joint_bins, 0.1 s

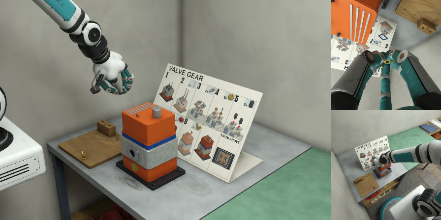R joints -11 1 136 3 10 -55, 538 100 265, 53 12 -84, 35 87 34, 10, tips 0 -8 146, 10 -3 147, 9 13 147, -10 12 147, -11 -4 146. Torso joints 744. Base. Camera -161 -920 755, 59 69 -42, 75 -66 -1

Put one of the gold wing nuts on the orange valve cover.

137 135 116 130 142 125 0 128 128 128 128 128 128 128 128 128 128 128 127 128 128 128 128 128 128 128
